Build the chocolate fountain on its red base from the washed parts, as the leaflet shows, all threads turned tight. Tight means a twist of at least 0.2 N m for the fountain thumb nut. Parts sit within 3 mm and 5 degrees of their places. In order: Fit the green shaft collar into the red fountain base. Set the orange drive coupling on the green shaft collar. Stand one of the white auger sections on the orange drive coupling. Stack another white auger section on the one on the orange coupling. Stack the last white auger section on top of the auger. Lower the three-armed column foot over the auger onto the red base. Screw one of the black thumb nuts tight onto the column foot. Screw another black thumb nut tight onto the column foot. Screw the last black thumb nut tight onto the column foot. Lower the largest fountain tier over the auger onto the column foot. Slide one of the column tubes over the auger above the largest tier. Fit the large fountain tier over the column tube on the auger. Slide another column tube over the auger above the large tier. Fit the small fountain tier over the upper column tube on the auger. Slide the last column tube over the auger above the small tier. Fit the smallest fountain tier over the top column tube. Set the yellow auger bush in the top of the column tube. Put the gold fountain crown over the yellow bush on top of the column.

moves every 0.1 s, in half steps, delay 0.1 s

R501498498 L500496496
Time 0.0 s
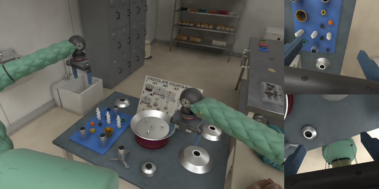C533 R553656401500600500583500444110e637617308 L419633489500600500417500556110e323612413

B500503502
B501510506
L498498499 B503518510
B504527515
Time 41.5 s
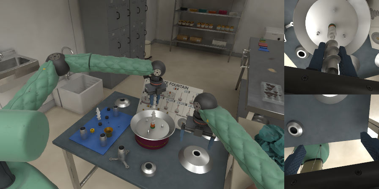C533 R565658394500600500593500464110e609637282 L524658469499600500590500544027e396598466

L496520498
L496510498
hold
hold
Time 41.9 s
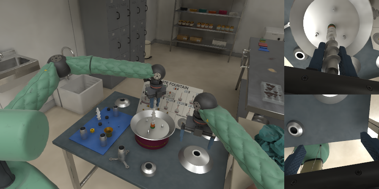C533 R565658394500600500593500464110e609637282 L524662469500600500590500544027e397600466

hold
hold
L497500501
L497502501
L498506499
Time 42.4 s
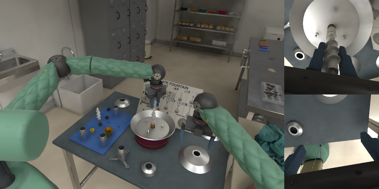C533 R565658394500600500593500464110e609637282 L524662469500600500590500544027e397601467

L496506498
L496506498
L498506499
L498508499
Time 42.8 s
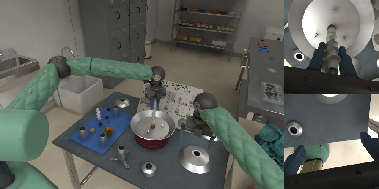C533 R565658394500600500593500464110e609637282 L524665469500600500590500544027e397602467

L496506498
L496504498e512506499
L498502499
hold
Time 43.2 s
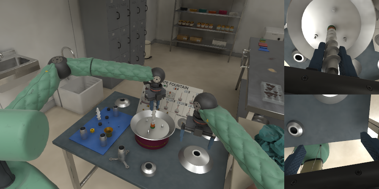C533 R565658394500600500593500464110e609637282 L524666469500600500590500544027e397602467

hold
hold
L496500498500500500517
hold
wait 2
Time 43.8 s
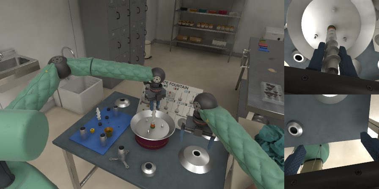C533 R565658394500600500593500464110e609637282 L524667469499600500590500544044e397602467

hold
hold
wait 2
L498480499
L498460499
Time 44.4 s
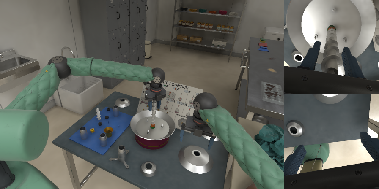C533 R565658394500600500593500464110e609637282 L524666469499600500590500544044e397602467

L496432498e511480490
L496414498e514470484
L496418498e511474485
L492434503e511484490
